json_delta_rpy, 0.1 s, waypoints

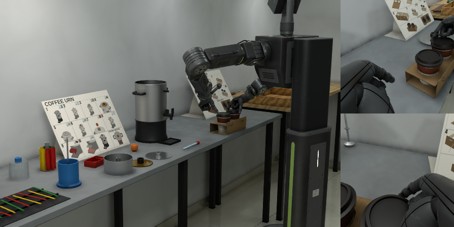R 464 -62 101, -8 54 -84, 99 15 0, 54, tips 14 -6 104, 12 84 105, 5 38 53, -8 36 47, -18 35 43. L 332 206 154, -13 -53 -84, -97 24 0, 61, tips 13 11 103, 13 -90 104, 5 -36 62, -9 -34 56, -18 -32 50. Base. Camera -1493 1820 641, 79 -58 -20, -59 -81 0

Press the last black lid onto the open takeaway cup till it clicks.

{"right": {"position": {"x": -0.7, "y": -0.2, "z": -1.9}, "rotation": {"roll": -0.1, "pitch": -0.1, "yaw": -0.8}, "grip": 0.49, "thumb": {"thumb_x": 0.0, "thumb_y": 6.0, "thumb_z": 1.5}, "index": {"index_x": 0.0, "index_y": -6.1, "index_z": 1.5}, "middle": {"middle_x": 0.0, "middle_y": 0.1, "middle_z": 0.0}, "ring": {"ring_x": -0.1, "ring_y": 0.1, "ring_z": -0.2}, "little": {"little_x": 0.4, "little_y": -0.4, "little_z": 0.3}}, "left": {"position": {"x": 0.3, "y": 0.1, "z": -0.9}, "rotation": {"roll": 0.0, "pitch": -0.1, "yaw": 0.0}, "thumb": {"thumb_x": 0.0, "thumb_y": 0.1, "thumb_z": 0.3}, "index": {"index_x": 0.3, "index_y": 0.0, "index_z": 0.3}, "middle": {"middle_x": 0.0, "middle_y": 0.0, "middle_z": 0.1}, "ring": {"ring_x": 0.3, "ring_y": 0.2, "ring_z": 0.0}, "little": {"little_x": 0.3, "little_y": 0.0, "little_z": 0.0}}, "base": {"forward": -0.1, "left": -0.6, "turn_left": 0.0}}
